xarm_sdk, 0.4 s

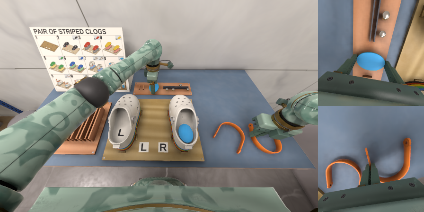R 340 -405 18, 1 2 -100, -26 -97 -2, 3. L 627 28 17, 0 0 -100, -99 11 0, 79. Base. Head 0 55. Camera 180 0 457, 57 0 -82, 0 -100 0
right.set_servo_cartesian([339.5, -405.4, 18.4, -178.9, -0.6, -14.8])
right.set_gripper_position(25)
left.set_servo_cartesian([627.1, 28.1, 17.3, -179.9, -0.2, -96.3])
left.set_gripper_position(613)
base.move(0.0, 0.0, 0.0)
head.move(0.0, 55.0)

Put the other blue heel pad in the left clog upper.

right.set_servo_cartesian([352.3, -353.1, 68.4, -179.0, -0.3, -12.5])
right.set_gripper_position(1)
left.set_servo_cartesian([627.0, 27.8, 17.9, -179.7, -0.3, -96.4])
left.set_gripper_position(606)
